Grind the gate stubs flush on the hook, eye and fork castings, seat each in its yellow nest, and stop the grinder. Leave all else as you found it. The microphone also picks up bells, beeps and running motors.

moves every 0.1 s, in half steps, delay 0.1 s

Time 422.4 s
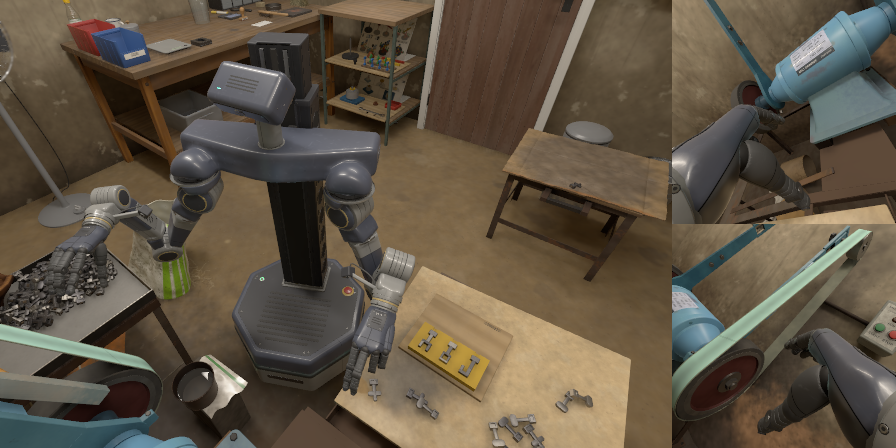C542 R365652374503571429503429429096t515487623i521606624m504606625r487607621l473602603e361705458 L513683342484591462535542584096t515512623i524394624m506394625r490459566l479461560e535715418

hold
hold
hold
hold
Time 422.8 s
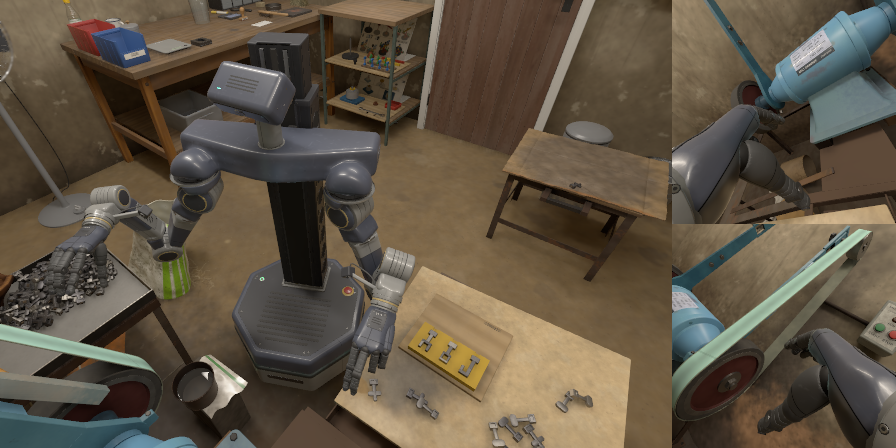C542 R365652374503571429503429429096t515487623i521606624m504606625r487607621l473602603e361705458 L513683342484591462535542584096t515512623i524394624m506394625r490459566l479461560e535715418

hold
hold
hold
hold
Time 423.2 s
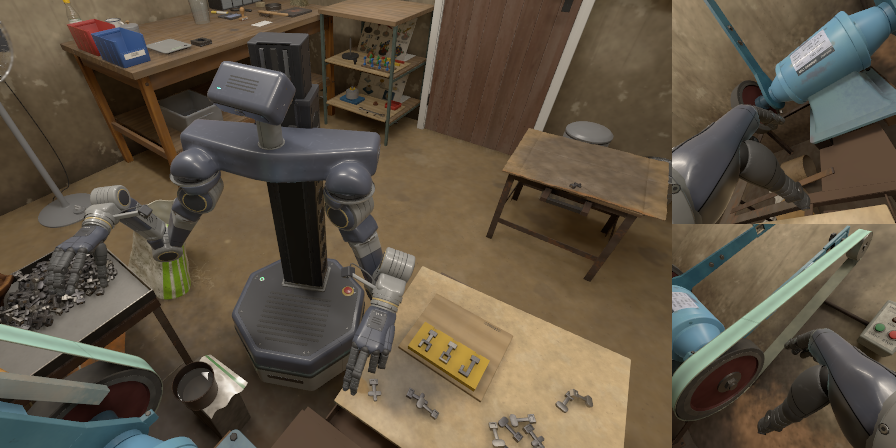C542 R365652374503571429503429429096t515487623i521606624m504606625r487607621l472603603e361705458 L513683342484591462535542584096t515512623i524394624m506394625r490459566l479461560e535715418

hold
hold
hold
hold
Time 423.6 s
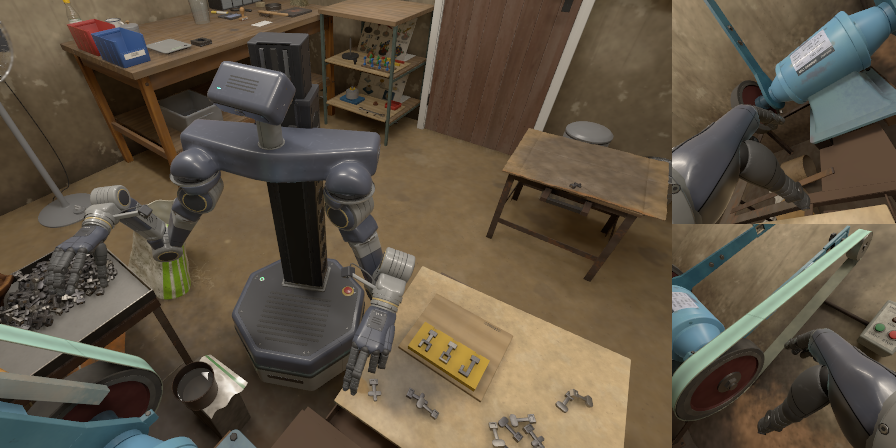C542 R365652374503571429503429429096t515487623i521606624m504606625r487607621l472603603e361705458 L513683342484591462535542584096t515512623i524394624m506394625r490459566l479461560e535715418

hold
hold
hold
hold
